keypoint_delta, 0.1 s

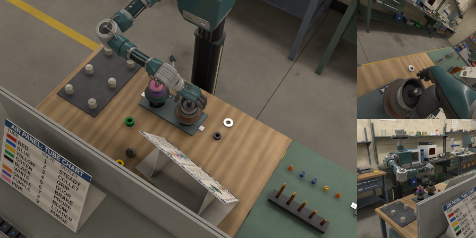R 103 1498 1007, 0 100 -1, 100 0 -6, 96, tips 15 -11 123, 21 104 125, 4 105 125, -12 105 122, -27 102 104. Base. Camera 2506, 3 85 52, 100 -4 0

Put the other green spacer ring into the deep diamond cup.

R497462499501500502501500500t500499500i500500500m500500500r500499501l500502500 B500500500
